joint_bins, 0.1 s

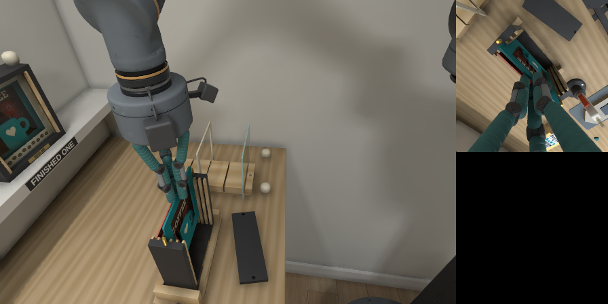R joints 38 -34 46 89 -13 53 -96, 601 -126 206, -1 1 -100, -97 23 1, 7. Torso joints 912. Base. Camera 510 190 547, -1 -77 -64, -100 6 -5

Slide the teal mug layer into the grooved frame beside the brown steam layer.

128 128 131 129 128 124 130 0 128 128 128 128
